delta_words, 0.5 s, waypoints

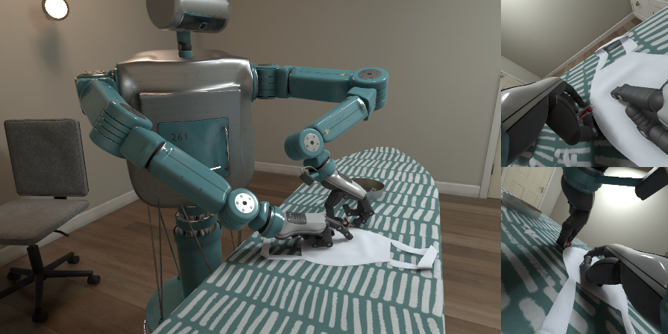R 142 399 637, 43 88 20, 90 -41 -10, 0, tips 33 78 94, 29 111 121, 6 40 64. L 216 378 709, 0 100 0, -100 0 5, 11, tips 17 -28 106, 18 -65 107, 7 -43 74. Camera 378, -1 30 95, 100 4 0

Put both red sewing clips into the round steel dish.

R down 5 tipaway 0t501500501i500497501m500500500 L right 0 close 7t500495500i500504500m500500500
